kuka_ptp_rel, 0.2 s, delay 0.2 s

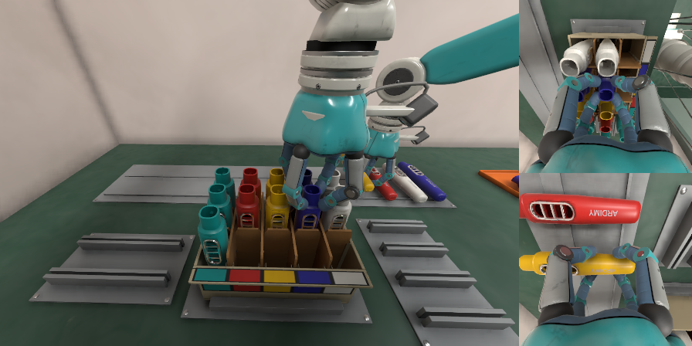R joints 77 45 -95 76 93 -61 -89, 530 -246 46, 2 2 -100, -71 70 0, 37, tips 0 -26 122, 22 0 122, 0 25 122, -26 0 122. L joints 117 9 -110 92 -64 50 -45, 349 -66 148, 1 -1 -100, -71 -70 0, 23, tips 0 19 123, 18 0 123, 0 -17 122, -17 0 122. Torso joints 447. Base. Head 0 34. Camera 166 0 305, 83 0 -56, 0 -100 0

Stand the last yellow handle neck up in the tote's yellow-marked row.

R: PTP_REL {A1 1.18, A2 3.20, A3 0.72, A4 10.10, A5 -7.32, A6 4.56, A7 2.54}
R: GRIP(22.9)
L: PTP_REL {A1 -2.39, A2 5.37, A3 3.42, A4 -3.82, A5 6.33, A6 5.92, A7 -4.45}
L: GRIP(40.0)
L: SET_middle({middle_x 0.0, middle_y 0.5, middle_z 1.0})
L: SET_ring({ring_x 1.4, ring_y 0.0, ring_z 0.2})
